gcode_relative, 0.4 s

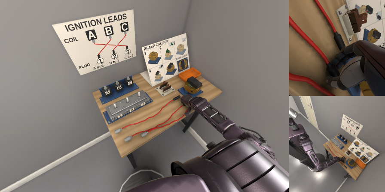R 424 -475 15, 7 -42 -90, 99 15 0, 25, tips 13 21 104, 20 58 105, 5 58 105, -8 34 56, -18 33 50. Base. Head -23 51. Camera 120 -34 675, 57 -25 -78, -40 -92 0

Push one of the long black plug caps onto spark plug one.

G91 G1 X-0.1 Y-0.2 Z-1.1 A0.0 B0.0 C0.0 S14.3
M100 (thumb) 0.1 3.9 0.1
M100 (index) -0.1 -2.7 -0.1
M100 (middle) 0.0 -4.7 0.0
